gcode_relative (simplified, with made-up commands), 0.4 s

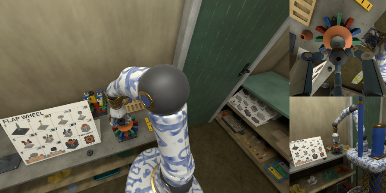R 405 156 163, 1 1 -100, -100 -3 -1, 39, tips 0 -26 145, 25 14 145, -24 15 145. Base. Camera 18 127 747, 67 -21 -72, -30 -96 0

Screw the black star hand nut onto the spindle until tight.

G91 G1 X3.0 Y-4.0 Z-2.2 A-0.4 B0.9 C-0.1 S24.9
